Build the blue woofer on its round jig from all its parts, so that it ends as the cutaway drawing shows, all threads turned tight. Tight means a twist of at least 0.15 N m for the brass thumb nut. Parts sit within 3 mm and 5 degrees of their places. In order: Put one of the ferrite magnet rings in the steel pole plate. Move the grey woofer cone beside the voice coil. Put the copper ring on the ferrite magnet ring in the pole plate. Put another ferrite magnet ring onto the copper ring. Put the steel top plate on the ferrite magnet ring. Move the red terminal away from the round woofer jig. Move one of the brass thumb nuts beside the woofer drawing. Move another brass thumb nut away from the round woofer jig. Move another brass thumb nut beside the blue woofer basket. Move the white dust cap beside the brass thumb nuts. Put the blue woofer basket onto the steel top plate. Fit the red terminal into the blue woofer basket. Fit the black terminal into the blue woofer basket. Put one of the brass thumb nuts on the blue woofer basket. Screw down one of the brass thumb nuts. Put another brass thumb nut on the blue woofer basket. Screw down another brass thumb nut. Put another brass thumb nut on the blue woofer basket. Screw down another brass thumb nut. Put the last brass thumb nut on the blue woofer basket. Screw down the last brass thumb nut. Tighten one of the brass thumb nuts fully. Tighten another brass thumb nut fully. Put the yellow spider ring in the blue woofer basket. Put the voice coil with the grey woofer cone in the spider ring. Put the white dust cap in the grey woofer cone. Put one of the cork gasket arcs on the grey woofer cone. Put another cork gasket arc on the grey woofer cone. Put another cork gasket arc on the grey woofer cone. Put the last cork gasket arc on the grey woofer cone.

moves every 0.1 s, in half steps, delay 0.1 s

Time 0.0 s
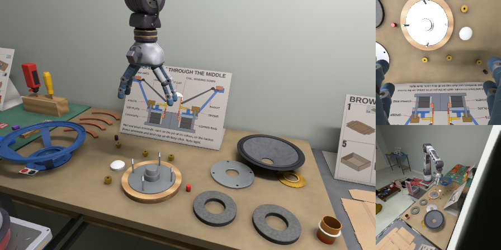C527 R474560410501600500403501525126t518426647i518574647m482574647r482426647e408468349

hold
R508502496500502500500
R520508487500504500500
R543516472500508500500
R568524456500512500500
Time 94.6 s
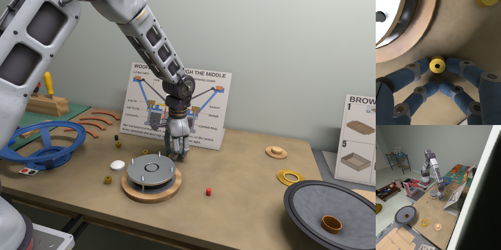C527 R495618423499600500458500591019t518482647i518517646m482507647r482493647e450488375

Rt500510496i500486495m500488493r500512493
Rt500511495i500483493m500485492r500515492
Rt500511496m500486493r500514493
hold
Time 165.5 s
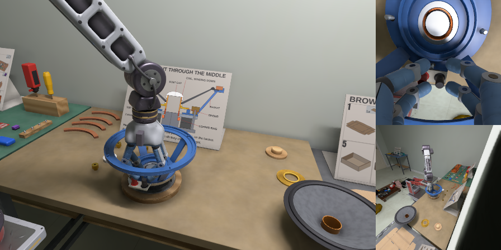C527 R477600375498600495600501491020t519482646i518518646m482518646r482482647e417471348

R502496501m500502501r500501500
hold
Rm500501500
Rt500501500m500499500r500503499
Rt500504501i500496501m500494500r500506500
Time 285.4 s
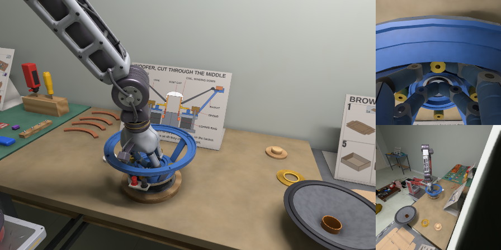C527 R476602381506598519404501527013t518485645i518514646m482505645r482496645e415470345

R504498501500524500500
R503498500
hold
hold
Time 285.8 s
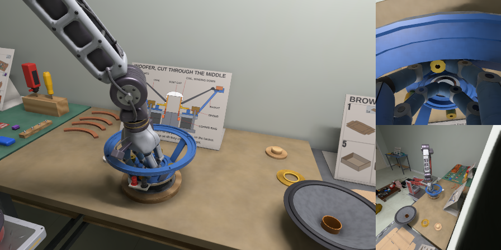C527 R476602381509598517410501543013t518485645i518514646m482505645r482496645e414470345

Rt501525487i500462477m500467477r500533477
Rt500509497i500486495m500487494r500513494
R500498500500494500500t500499500i500500501m500499500r500501500
R499496502500486500500i500501500m500500499r500500499
R499498502500470500500t500500499m500500499r500500499
R496500502500456500500t500500499i500500499m500500499r500500499
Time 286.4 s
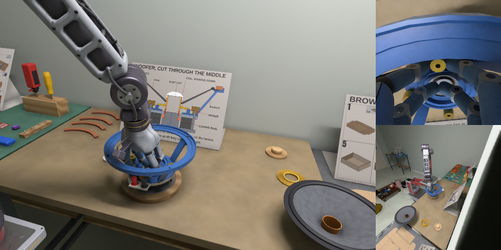C527 R476602381508598518407501537018t518483646i518517647m482507646r482493646e414470344

R493502500500450500500t500497500i500501499m500502500r500498500
R493502500500454500500t500494500i500503499m500506500r500494500
R496502499500472500500t500495501i500503499m500510501r500489501
Rt501498501i500502500m500510501r500490501
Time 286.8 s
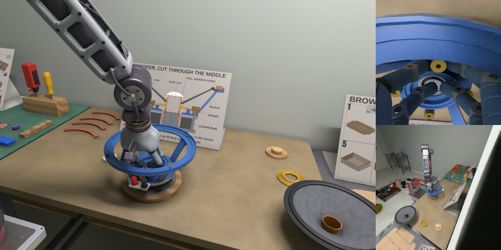C527 R475602381502598519400501505024t518479646i518520646m482510645r482490645e416470344

R500500500500498500500i500500501m500507501r500493501
Rt500501500
Rt500502500i500499500m500502500r500498500
Ri500498499m500498500r500501500
Rt500504500i500495499m500495500r500504500
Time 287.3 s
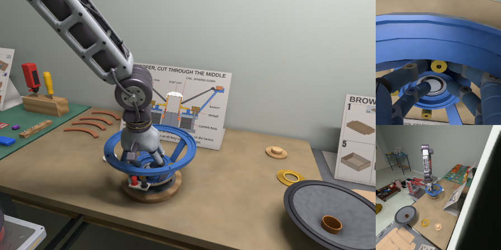C527 R475602381501598519400501503025t518479646i518520647m482519646r482481646e416470345

Rt500505500i500495500
Rt500505500i500501500m500495500r500504500
Rt500505500i500501500m500495500r500505500
Rt500499500m500495500
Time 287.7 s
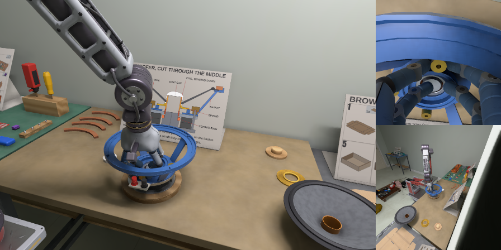C527 R475602381501598519400501503019t518484647i518519647m482514647r482485646e416470345

Rm500495500r500505500
Rm500495500r500505500
Rm500495500r500505500
Rm500496500r500505500
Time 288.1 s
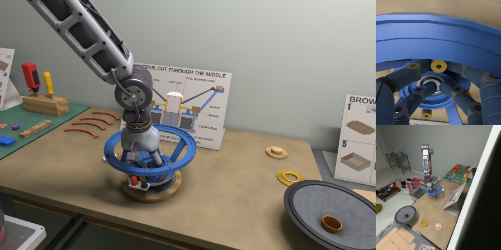C527 R475602381501598519400501503021t518483647i518519647m482508647r482491647e416470345

Rt500502499i500498499m500498499r500501499
Rt500515494i500479492m500481489r500519490
Rt500501500i500499500m500498500r500502500
Rt500505498i500492497m500491496r500509496
Rt500518492i500473487m500473484r500526484
Rt500530482i500458473m500459467r500541468
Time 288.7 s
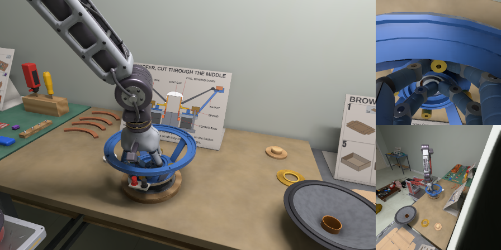C527 R475602381501598519400501503016t518485646i518517646m482505646r482494646e416470345

Rt500532480i500456469m500457463r500543464
R500498500500502500500i500456470r500543465
R501498498500516500500
R502498497500530500500
R504498498500538500500t501531481
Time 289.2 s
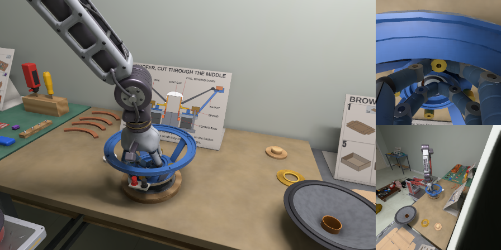C527 R475602381503598519401501510013t518487645i518516645m482504646r482495645e416470345

R504498498499540502500
R502498497499540502500
R502498497500538500500
R501498498500524500500
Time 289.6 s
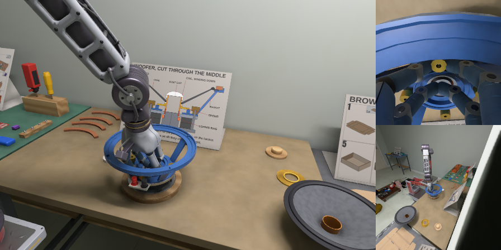C527 R476602381507598518407500537013t518486645i518515645m482504646r482495645e415470345

hold
R500498500500504500500
hold
Rt500524487i500465480m500465475r500534476
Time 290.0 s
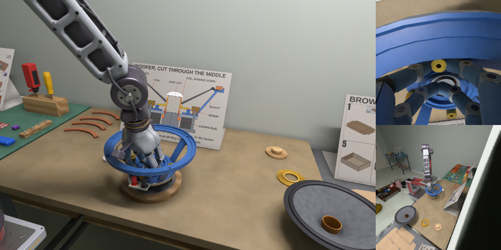C527 R477602381509598517410500543013t518486645i518516645m482504646r482495645e414470345

Rt500509497i500487496m500487494r500513494
R498498499500500500500t501500500i500500501m500499500r500501500
R497498500498496499500t501500500i500501500m500500499r500499500
R497498500500488500500t500500499m500500499
R496500502500470500500t500500499i500500499m500500499r500500499
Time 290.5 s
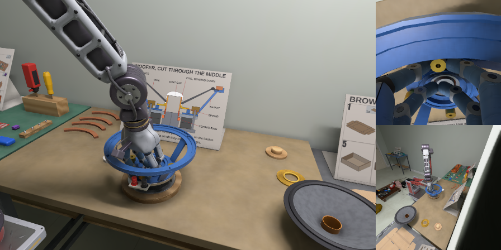C527 R476602381509598517409501541018t518483646i518517646m482506646r482492646e414470344

R494500501500456500500t500499499i500502500m500502500r500498500
R494500501500450500500t500495500i500505500m500506500r500494500
R496500499500454500500t500494500i500506500m500510500r500490500
R496502499500472500500i500504500m500511500r500490500
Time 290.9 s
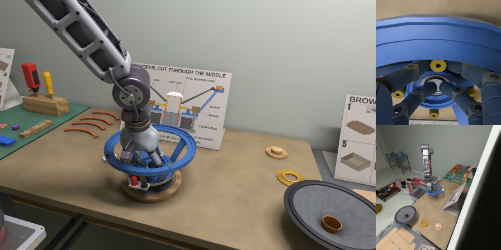C527 R475602381503598519401501512025t518480646i518520646m482510646r482489646e415470344

R498502499500490500500t500499501i500501501
Rt500502501i500499501
R500500500
Rt501501500i500498500m500499500r500501500
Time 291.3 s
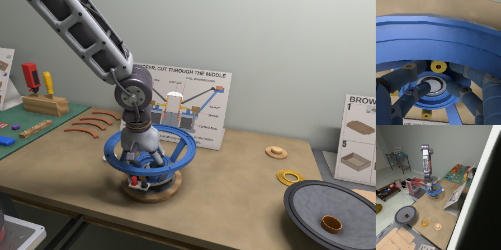C527 R475602381501598519400501503028t518478647i518522647m482519646r482481646e416470345

Rt501503500i500496500m500496501r500504501
Rt500505500i500494500
Rt500505500m500495500r500504500
Rt500505500i500494500m500494500r500506500
Rt500501500i500499500m500494500r500506500
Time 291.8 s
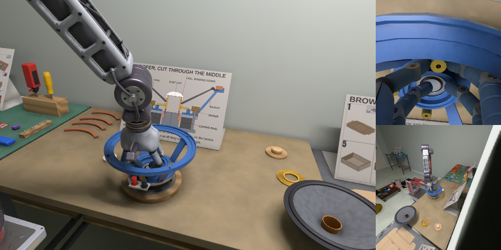C527 R475602381501598519400501503019t518483647i518518647m482515647r482484647e416470345

Rm500495500r500505500
Ri500500499m500494500r500506500
Rm500494500r500506500
Rt500501499i500497499m500497499r500503499
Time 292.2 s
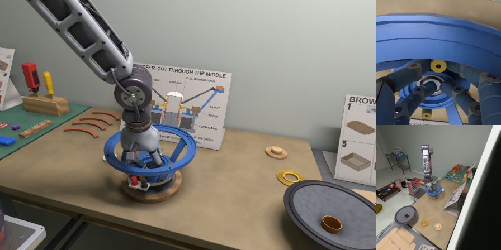C527 R475602381501598519400501503019t519483647i518518647m482509647r482491647e416470344

Rt500514494i500479491m500482490r500518490
Rt500526486i500462479m500467476r500533476
Rt500534479i500453467m500458464r500542464
Rr500541466
Rt500533480i500455468m500460466
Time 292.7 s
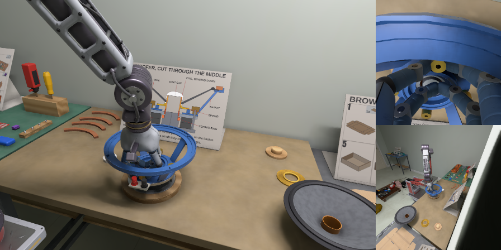C527 R475602381501598519400501503013t518486645i518515646m482504645r482495645e416470345

Rr500540467
hold
R500500500500502500500
R503500500500516500500
R503498500500530500500
R504498501500538500500
R504500498500540500500
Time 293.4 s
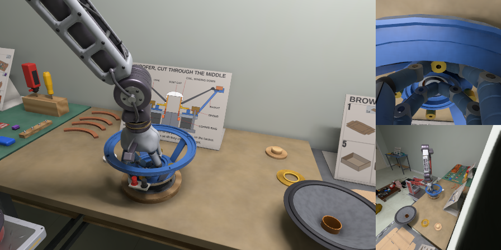C527 R475602381503598519401501514013t518486645i518516646m482504645r482495645e416470344

R504498495500540500500
R502498497500536500500
R501498498499524502500
hold
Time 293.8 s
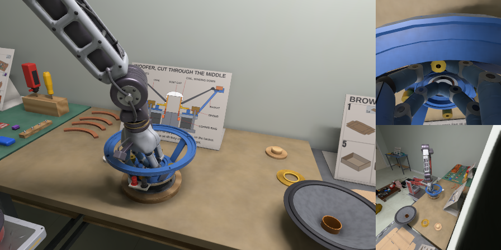C527 R476602381508598518408500540013t517486645i518515646m482504645r482495645e414470344

hold
hold
Rt501518492i499474488m500477486r500523486
Rt500501500i500499500m500499500r500501500
Rt500499500i500501500m500501500r500499500
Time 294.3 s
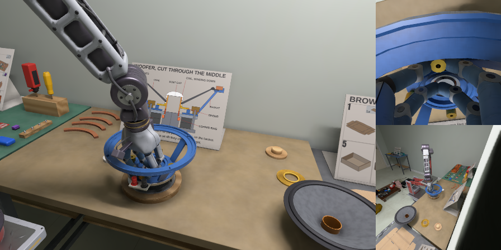C527 R476602381508598517410500543014t517485646i518515646m482505645r482495645e414470345

R500500500
Rt500500499m500500499r500500499
Rt500500499i500500499
Rt500496500i500504500m500504500r500496500
Rt501494500i500506500m500509501r500491501
Rm500511501r500489501
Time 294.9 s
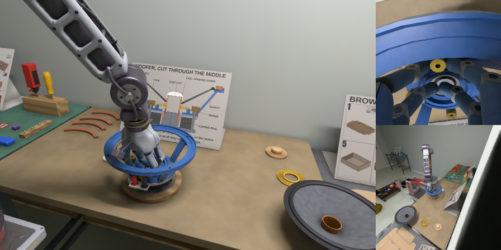C527 R476602381508598517410500543020t517482646i518518646m482508645r482492645e414470345

Rt501499500i500501500m500509501
R500494500498500499500i500498501
R499480502494500501500t500503500m500503500
R494474511487508508500i500498500r500499500
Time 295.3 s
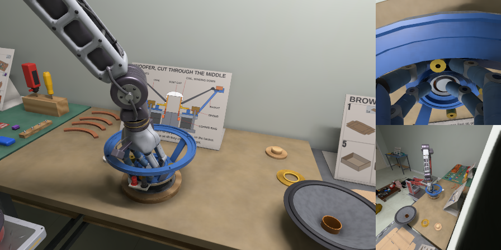C527 R476602380509598517410500544028t518478646i518522646m482518646r482481646e414470344

R486478522475520516500m500501500
R481486526472540517500t500500501
R482494521484560511500
R481498518495574504500
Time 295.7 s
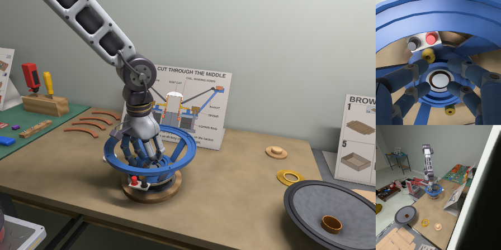C527 R474597384502600502417500556024t518480646i518520646m482520646r482481646e413470348

R483500520499578502500
R486500522500578500500
R490500523500578500500
R492500524500578500500
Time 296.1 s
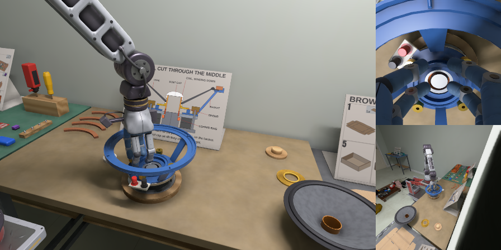C527 R470597388501600499458501591024t518480647i518520646m482520646r482481646e412470350

R494500525500578500500
R495500524500568500500
R498500519500554500500
R499500512502534501500
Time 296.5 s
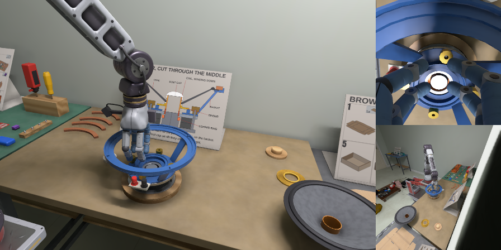C527 R469597393500600499511501599024t518480647i518520646m482520646r482481646e413471352

hold
hold
hold
R496514502499492492500
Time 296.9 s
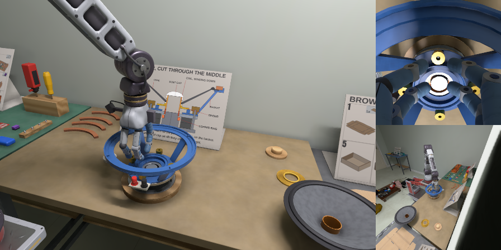C527 R469597394499600499525501597024t518480647i518520646m482520646r482481646e413471353

R494526505498484483500
R494522505497478478500
R495510504497478478500
R496508505499478482500
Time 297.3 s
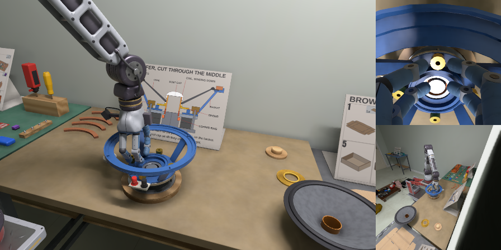C527 R468601395509600498516500599024t518480647i518520646m482520646r482481646e411471354

R496512505500480487500
R499510502500488493500
hold
hold
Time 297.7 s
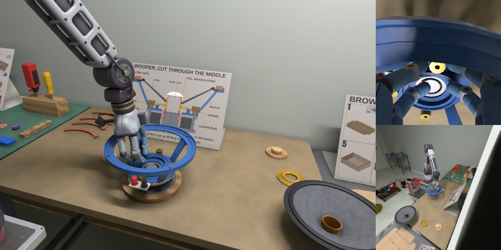C527 R468602396519598500503499600024t518480647i518519646m482520646r482481646e409470354

Ri500501500
Rt500503499i500499500m500499500r500501500
Rt500506499i500496500m500496500r500504500
Rt500505500
Rt500499500i500496500m500496500r500504500
Ri500500501m500496500r500504500
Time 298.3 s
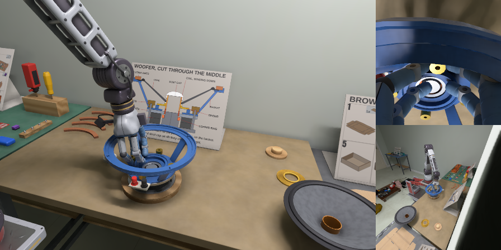C527 R468602396519598500503499600018t518483647i518517647m482517646r482483646e409470354

Ri500501500m500496501r500504501
Rm500496501r500504501
Ri500500499m500495500r500505500
Rm500494499r500506499
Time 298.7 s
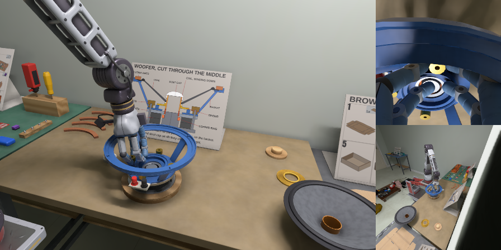C527 R468602396520598500503499600020t518481646i518517647m482513647r482488647e409470354

Rm500494499r500506499
Rm500495500r500505500
Rt500513495i500482493m500483491r500517491
Rt500526488i500465481m500467478r500532478
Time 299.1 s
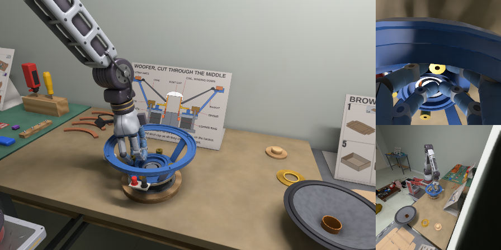C527 R468602396520598500503499600020t518481646i518517646m482507647r482493647e409470354

Rt501533480i500455468m500458464r500542464
Rt501532481i500456469m500459465r500541465
Rt500532481
Rr500541466
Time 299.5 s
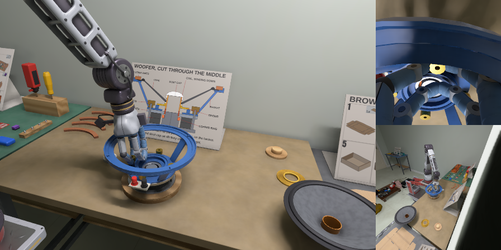C527 R468603396520598500503500600013t519485645i518514645m482505645r482496645e409470354

R500498500500502500500
R500498497500516500500
R500498497500530500500
R499498494499538502500
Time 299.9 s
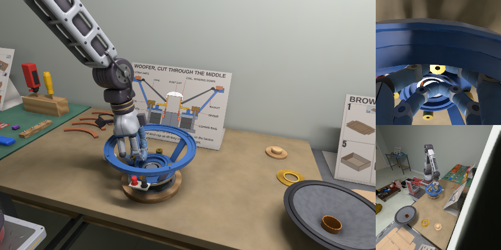C527 R468603395520598499510499599013t518485645i518514645m482505645r482496645e409470354

R499498494499538502500
R499498494500538500500
R498498496500536500500
R500498497500524500500
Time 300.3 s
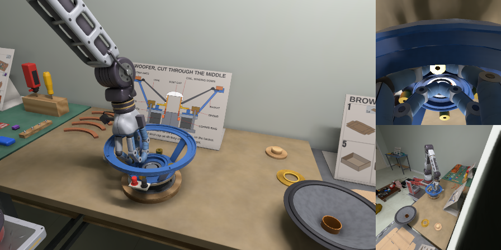C527 R467603394518598493537500593013t518485645i518514645m482505645r482496645e410471355

hold
hold
Rt501525487i500464479m500466476r500533476
Rt500509497i500487495m500487494r500513494
R500498500500494500500t500499500i500500501m500499500r500501500
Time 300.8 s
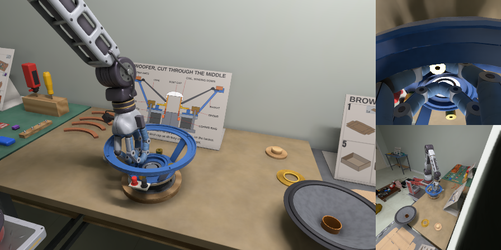C527 R467603394518598492543500590014t518484645i518514645m482505645r482495645e410471356

R502498501500486500500i500501500m500501500r500500499
R502498504500472500500t500500499r500500499
R501500506500458500500t500500499i500500499m500500499r500500499
R501500506500450500500t500498499i500502499m500502499r500498499
